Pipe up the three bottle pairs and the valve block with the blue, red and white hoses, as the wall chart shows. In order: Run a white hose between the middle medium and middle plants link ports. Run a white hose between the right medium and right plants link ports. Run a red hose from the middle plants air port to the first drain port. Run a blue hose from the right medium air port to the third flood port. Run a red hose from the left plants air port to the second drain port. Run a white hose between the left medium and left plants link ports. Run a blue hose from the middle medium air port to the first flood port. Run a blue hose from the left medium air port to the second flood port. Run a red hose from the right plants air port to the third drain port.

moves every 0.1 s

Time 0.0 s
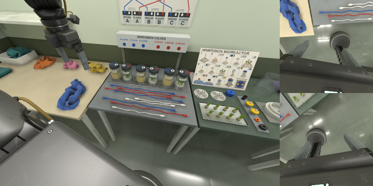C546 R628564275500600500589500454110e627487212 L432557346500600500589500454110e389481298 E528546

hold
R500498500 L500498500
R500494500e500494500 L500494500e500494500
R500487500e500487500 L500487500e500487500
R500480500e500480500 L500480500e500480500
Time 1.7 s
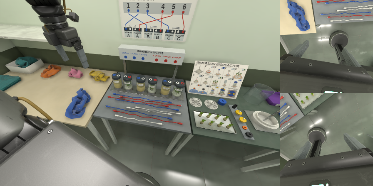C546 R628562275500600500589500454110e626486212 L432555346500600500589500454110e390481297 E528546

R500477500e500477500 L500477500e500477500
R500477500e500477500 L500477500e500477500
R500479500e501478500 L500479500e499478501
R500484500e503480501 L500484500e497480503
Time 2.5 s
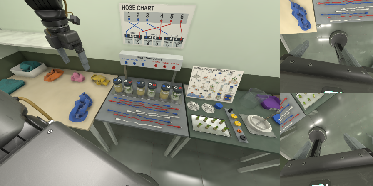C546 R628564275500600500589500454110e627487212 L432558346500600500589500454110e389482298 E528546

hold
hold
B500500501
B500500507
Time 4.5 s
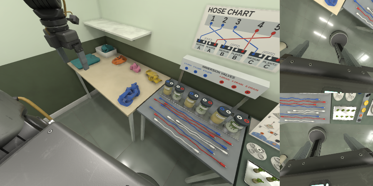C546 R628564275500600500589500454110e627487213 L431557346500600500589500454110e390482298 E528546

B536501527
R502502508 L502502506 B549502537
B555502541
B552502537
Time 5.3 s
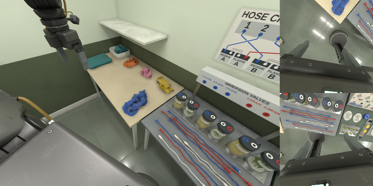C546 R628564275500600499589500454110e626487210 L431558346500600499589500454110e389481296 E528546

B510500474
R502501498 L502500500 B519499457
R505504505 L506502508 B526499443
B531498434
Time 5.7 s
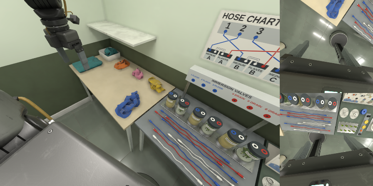C546 R629563275500600500589500454110e628487213 L432557346500600501589500454110e391482299 E528546

R504502503 L505500505 B533498430
L502499498 B533498429
B531498433
B526499443
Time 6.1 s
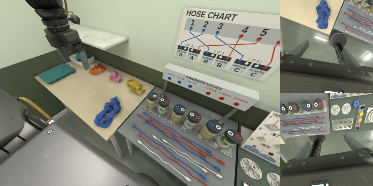C546 R628564274500600500589500454110e626487211 L432557346500600500589500454110e389481298 E528546

B521499455
R498500502 L498500500 B514500471
L497500500
R496498500 L495499497
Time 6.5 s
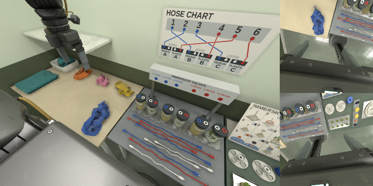C546 R628564274500600500589500454110e626487210 L432557346500600500589500454110e389481297 E528546

R496497497
L497499496
hold
hold
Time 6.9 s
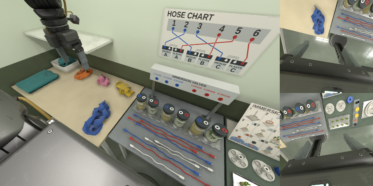C546 R628563275500600500589500454110e627487213 L432557346500600500589500454110e390481298 E528546

hold
hold
hold
hold
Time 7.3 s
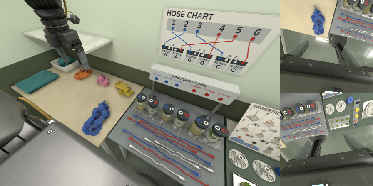C546 R628564275500600500589500454110e626487212 L432557346500600500589500454110e389481298 E528546

E489500
E464498
E432497
E408496
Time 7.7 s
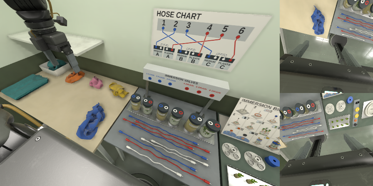C546 R623564289500600500593500464110e628487226 L419557338500600500593500464110e383481285 E521546

E403496
E422497
hold
hold
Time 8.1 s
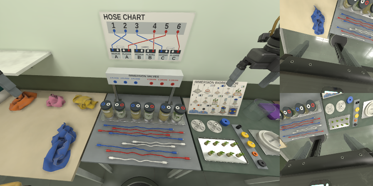C545 R595564328500600500600500498110e621487271 L387558304500600500600500498110e371482242 E501545

hold
hold
hold
hold
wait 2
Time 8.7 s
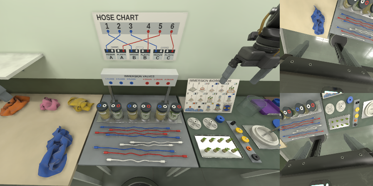C545 R592564330500600500600500501110e620487274 L385558301500600500600500501110e371482239 E500545

L500501501500501500500
L499503502501503500500
L497506503501505499500
L496508504502508499500
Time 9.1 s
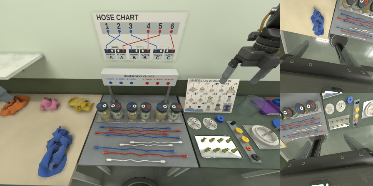C545 R592564330500600500600500501110e620487274 L384559302501600501600499496110e370483239 E500545

L494511506502511498500e494506501
L494514507503513498500e493506500
L493516508504515498500e492508501
L493519510505518499500e489511501
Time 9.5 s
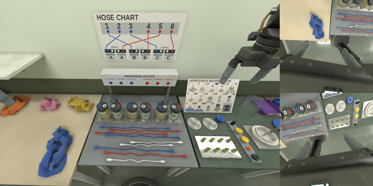C545 R592564330500600500600500501110e620487274 L382565305504600505598498478110e367485239 E500545

L492522511506520498500e488513501
L492525511506522498500e486515501
L492527512507523498500e485516501
L493529512508525499500e484518501
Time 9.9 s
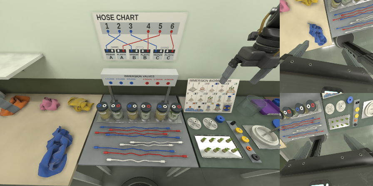C545 R592564330500600500600500501110e620487274 L379574309508599511587498451110e362491240 E500545

L493531513510526499500e484520501
L494533513511528500500e483522500
L495535513512528501500e483523500
L497537513513529501500e483525501
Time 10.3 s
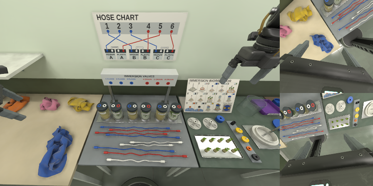C545 R592564330500600500600500501110e620487274 L377587314514597521563508423110e356499240 E500545

L498539513514529502500e483526500
L498540512516529503500e482530499
L499541510517528504500e482533498
L501544508517527505500e482537498
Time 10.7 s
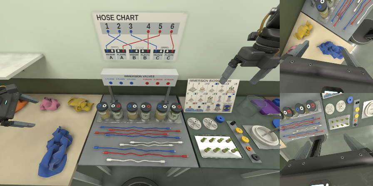C545 R592564330500600500600500501110e620488274 L376603319521592534529527408110e349510240 E500545

L503549506518525506500e481543496
L507556501517520505500e480553493
L514561495513512500500e480564490
L526560490505500491500e483569491
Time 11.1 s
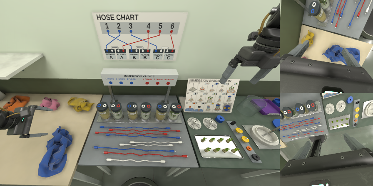C545 R592564330500600500600500501110e620487274 L380625319528585546507546411110e341529238 E500545

L537550490496491483500e489568498
L546539492489486479500e494560506
L552531494484486478500
L556525495482487479500e502550521
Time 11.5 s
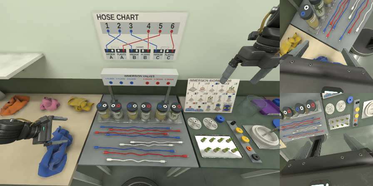C545 R592564330500600500600500501110e620487274 L398639316543581540533527409110e338553240 E500545

L559520497481490481500e506546529
L561516498481493484500e509539537
L560512498480495487500e512533543
L557507497481497490500e515524547
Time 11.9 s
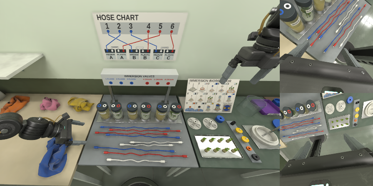C545 R592564330500600500600500501110e621488274 L421646315557579524544495411110e342570253 E500545

L553504497481498494500e517518549
L548503495482499497500e520511551
L542501495483500501500e523505553
L534500495484501504500e524495553
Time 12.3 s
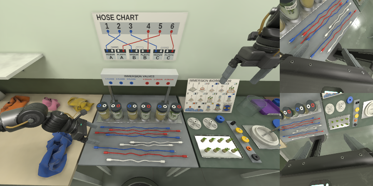C545 R592564330500600500600500501110e620487274 L437647314559580508545475414110e348575272 E500545

L526498496485501508500e525488552
L518497497487500510500e526481549
L511497498489499513500e527479545
L504496500491498515500e527475541
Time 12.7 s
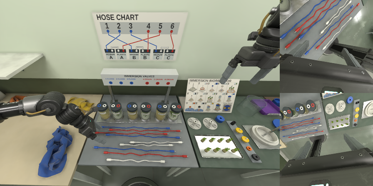C545 R592564330500600500600500501110e620487274 L445646313547588492550466420110e358569291 E500545

L498495502493498516500e527471537
L493494505495497516500e527469533
L488493507497497517500e526467529
L485493508499497517500e525467524
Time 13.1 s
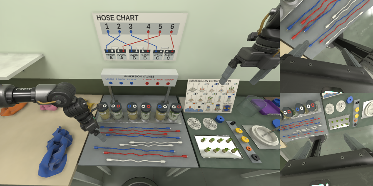C545 R592564330500600500600500501110e620487274 L442644315527596488560473424110e368557304 E500545

L483492509501497517500e524467521
L482491510502497515500e522469516
L482490511503497515500e520471514
L482490511503497513500e520473511
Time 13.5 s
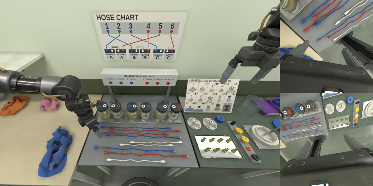C545 R592564330500600500600500501110e620487274 L435640319508599491567488427110e376545310 E500545

L483490511503497512500e518475509
L484491510503497510500e515478506
L487492508503498509500e512482505
L489493506502499507500e511486504
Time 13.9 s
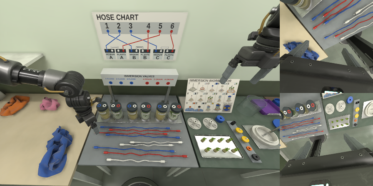C545 R592564330500600500600500501110e620487274 L429637322495600495570500429110e382536313 E500545

L492495504502499505500e509490503
L495496503
hold
L500499500500500501500
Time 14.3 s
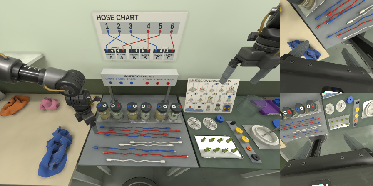C545 R592564330500600500600500501110e620487274 L428636323492600496571503429110e384534313 E500545

L500500500
hold
hold
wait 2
R500500500501499501500
